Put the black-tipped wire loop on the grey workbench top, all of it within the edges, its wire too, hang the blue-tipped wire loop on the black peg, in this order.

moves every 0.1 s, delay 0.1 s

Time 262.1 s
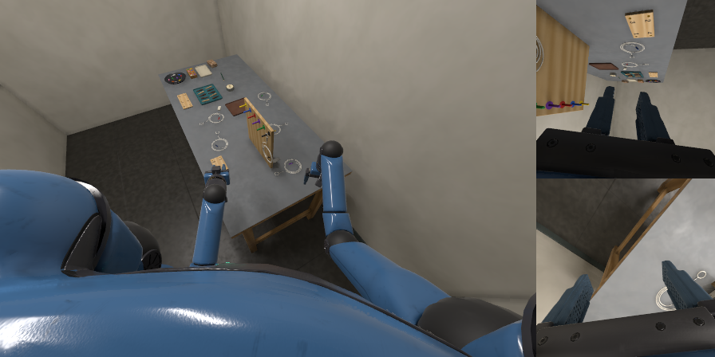C558 R554680358500600500402500521094e553640281 L442665373483549585401491485031e446650244

B486553444
B486553443
B486553443
B486554443
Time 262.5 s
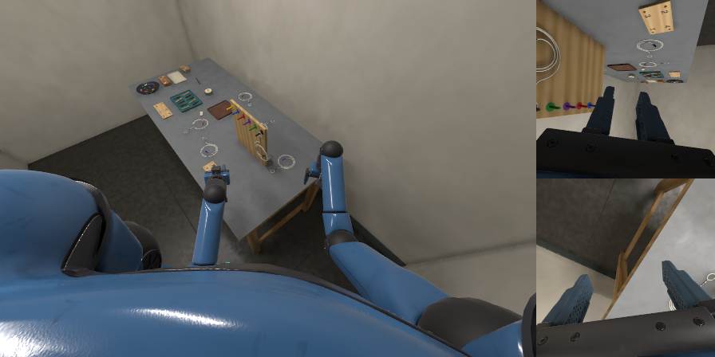C557 R554679359500600500402500521094e555640283 L442665373483549585401491485031e449650244

L500500501 B486554443
B486554442
B486554442
B486554443
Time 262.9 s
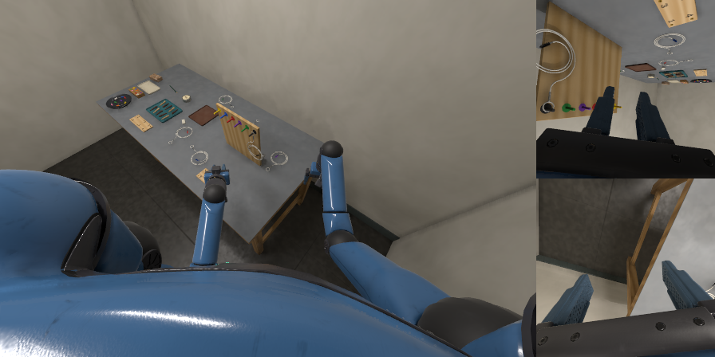C557 R554680358500600500402500521094e553640281 L442665373483549585401491485031e446650245

B486553444
B486553443
B486553443
B486552444
